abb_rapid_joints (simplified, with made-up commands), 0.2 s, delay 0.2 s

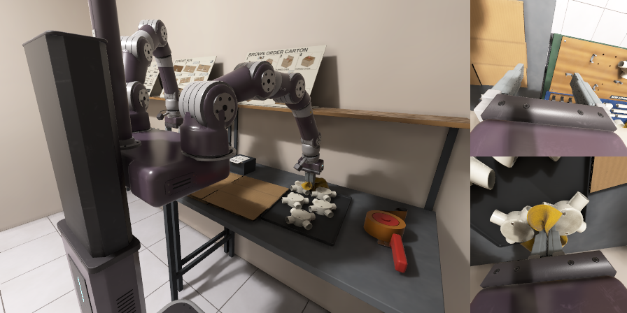R joints 6 69 15 57 4 24 -9, 627 -243 51, 27 0 -96, 0 100 0, 7. L joints 31 23 23 110 0 24 -31, 355 365 187, 0 0 -100, 0 100 0, 94. Torso joints 791. Base. Camera -288 -558 456, 74 61 -30, 64 -77 2
T_ROB_R: MoveAbsJ [6.1,68.8,14.6,57.4,3.8,23.7,-9.2], v10, fine, tool0;
T_ROB_R: g_MoveTo 6.7;
T_ROB_L: MoveAbsJ [31.0,22.9,23.5,109.7,0.1,23.9,-31.1], v10, fine, tool0;
T_ROB_L: g_MoveTo 94.0;
Set_torso [791.3];
Set_base [0.0,0.0,0.0];

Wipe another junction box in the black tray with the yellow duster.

T_ROB_R: MoveAbsJ [6.6,60.8,20.9,67.3,6.7,15.5,-12.6], v200, fine, tool0;
T_ROB_R: g_MoveTo 5.9;
T_ROB_L: MoveAbsJ [31.0,22.9,23.5,109.8,0.1,23.9,-31.1], v10, fine, tool0;
Set_base [0.2,0.0,0.0];
